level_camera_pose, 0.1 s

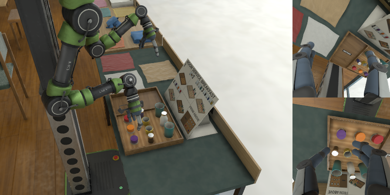R -63 973 981, 0 100 0, -48 0 88, 56, tips 0 -37 145, 12 36 147, -12 35 146. L 13 832 1492, 0 100 0, 68 0 -73, 126, tips 0 75 145, 12 -74 147, -12 -74 147. Base. Camera 1135, 0 63 77, 100 1 0
R484743495500600500452500588056t500500500i500500500m500500500 L503708623500600500568500427126t500500500i500500500m500500500 B500500500

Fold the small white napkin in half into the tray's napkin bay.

B500501500
